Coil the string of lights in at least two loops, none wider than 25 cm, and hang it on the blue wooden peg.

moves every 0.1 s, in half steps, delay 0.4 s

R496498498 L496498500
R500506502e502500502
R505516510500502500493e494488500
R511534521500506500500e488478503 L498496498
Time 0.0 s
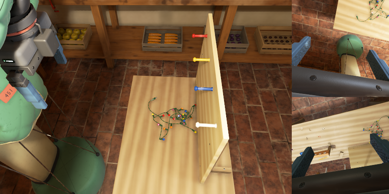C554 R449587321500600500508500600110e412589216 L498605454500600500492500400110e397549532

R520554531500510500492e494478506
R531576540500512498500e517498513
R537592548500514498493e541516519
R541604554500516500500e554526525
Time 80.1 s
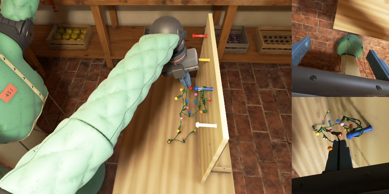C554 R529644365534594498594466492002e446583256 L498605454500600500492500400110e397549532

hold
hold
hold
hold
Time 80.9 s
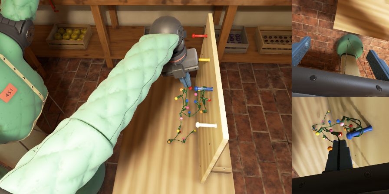C554 R529644365534594498594466492002e446583256 L498605454500600500492500400110e397549532

hold
hold
hold
hold
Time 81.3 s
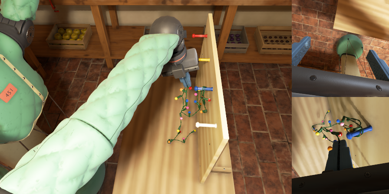C554 R529644365534594498594466492002e446583256 L498605454500600500492500400110e397549532

hold
hold
R504496498
R512496497500500502500
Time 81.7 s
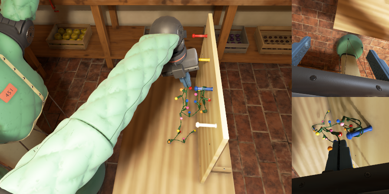C554 R529644365534594498594466492002e446583256 L498605454500600500492500400110e397549532

R522498499500500504500
R530498498500500506500
R536498498500500508500
R538498496500500508500
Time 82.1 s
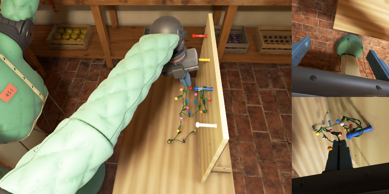C554 R530644365534594498594466492002e447584257 L498605454500600500492500400110e397549532

R532502494501500510500
R524504495501500510500e522516529
R514504495501500510500
R506502496500500508500
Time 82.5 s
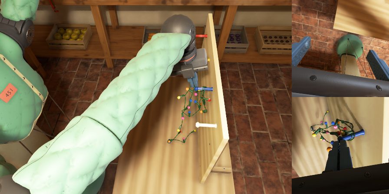C554 R536644365529596498595471492002e450586261 L498605454500600500492500400110e397549532

hold
hold
hold
hold
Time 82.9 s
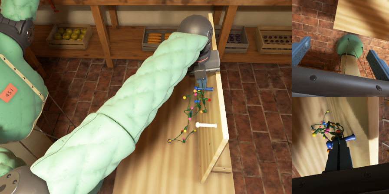C554 R541645364522598498597478492002e452588263 L498605454500600500492500400110e397549532

hold
R498496498
hold
hold
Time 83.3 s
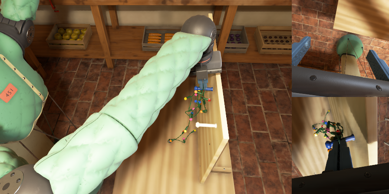C554 R542646364521598499597479492002e453588264 L498605454500600500492500400110e397549532

hold
R496496498500500500514
R496496498500500500507
hold
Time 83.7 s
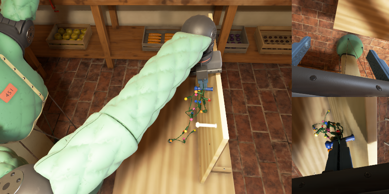C554 R542645364521598499597479492002e453588264 L498605454500600500492500400110e397549532

hold
R498498496500500500509
hold
hold
